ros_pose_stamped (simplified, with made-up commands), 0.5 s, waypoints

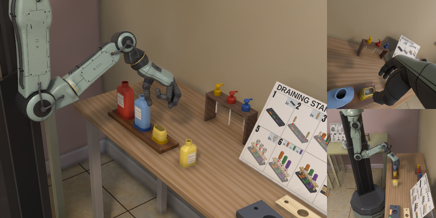R 313 310 171, -1 1 -100, 91 40 0, 53, tips 19 20 149, 30 92 150, 8 92 150, -13 48 80. Base. Camera 962 -1043 983, -37 79 -49, 90 43 2
pose: {position: {x: 0.3130, y: 0.3103, z: 0.1711}, orientation: {x: -0.546, y: -0.838, z: -0.001, w: 0.004}}
gripper: {position: 0.0532}
thumb: {thumb_x: 0.0194, thumb_y: 0.0199, thumb_z: 0.1485}
index: {index_x: 0.0304, index_y: 0.0920, index_z: 0.1497}
middle: {middle_x: 0.0077, middle_y: 0.0924, middle_z: 0.1497}
ring: {ring_x: -0.0134, ring_y: 0.0483, ring_z: 0.0797}
base: {forward: 0.0000, left: 0.0000, turn_left: 0.000}

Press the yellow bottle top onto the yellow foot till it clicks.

pose: {position: {x: 0.3987, y: 0.2668, z: 0.1489}, orientation: {x: -0.768, y: -0.641, z: -0.003, w: -0.002}}
gripper: {position: 0.0531}
thumb: {thumb_x: 0.0190, thumb_y: 0.0195, thumb_z: 0.1486}
index: {index_x: 0.0304, index_y: 0.0918, index_z: 0.1497}
middle: {middle_x: 0.0077, middle_y: 0.0930, middle_z: 0.1496}
ring: {ring_x: -0.0134, ring_y: 0.0483, ring_z: 0.0798}
